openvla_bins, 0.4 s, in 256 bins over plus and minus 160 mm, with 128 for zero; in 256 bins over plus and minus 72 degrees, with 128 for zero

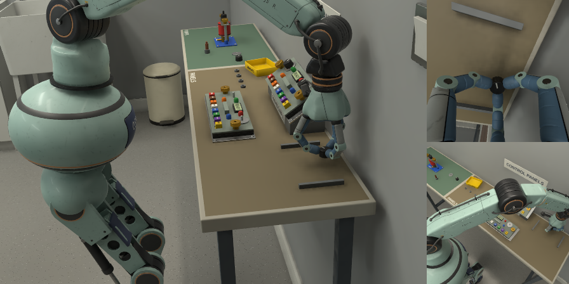R 238 25 1111, 7 90 43, 98 2 -21, 19, tips 0 -18 132, 15 9 132, -14 8 132. Base. Camera 542, -7 -90 -43

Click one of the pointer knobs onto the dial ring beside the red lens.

128 124 126 128 128 128 7 128 128 128 128 128 128 128 128 128 128 128 128
